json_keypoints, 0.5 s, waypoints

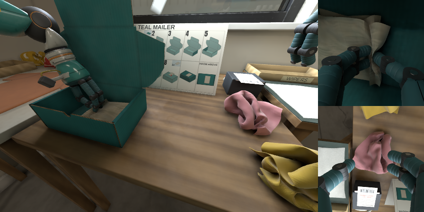R 419 -314 202, -1 0 -100, 11 99 0, 50, tips 0 -34 146, 12 33 146, -12 33 147. L 501 217 29, -10 -30 -95, 27 91 -32, 1, tips 0 11 146, 12 -7 146, -12 -7 146. Base. Head 0 35. Camera 193 0 246, 82 0 -57, 0 -100 0
{"right": {"points": [419.8, -314.4, 322.4, 414.8, -348.8, 202.4, 422.8, -279.3, 202.5], "thumb": [0.0, -33.8, 145.6], "index": [11.5, 33.3, 146.2], "middle": [-11.5, 33.1, 146.7]}, "left": {"points": [512.9, 253.8, 142.5, 503.9, 226.8, 25.4, 498.1, 207.6, 32.2], "thumb": [0.0, 11.4, 145.5], "index": [11.5, -6.7, 146.3], "middle": [-11.5, -7.2, 145.9]}, "base": [0.0, 0.0, 0.000], "head": [0.001, 0.610]}

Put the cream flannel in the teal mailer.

{"right": {"points": [419.8, -314.3, 322.4, 414.7, -349.2, 202.4, 422.8, -278.9, 202.5], "thumb": [0.0, -34.4, 145.5], "index": [11.5, 33.3, 146.3], "middle": [-11.5, 33.6, 146.8]}, "left": {"points": [513.2, 256.6, 143.3, 507.3, 241.1, 24.1, 501.7, 222.4, 28.4], "thumb": [0.0, -10.8, 133.9], "index": [11.5, 8.9, 139.1], "middle": [-11.5, 8.0, 139.1]}, "head": [-0.001, 0.608]}
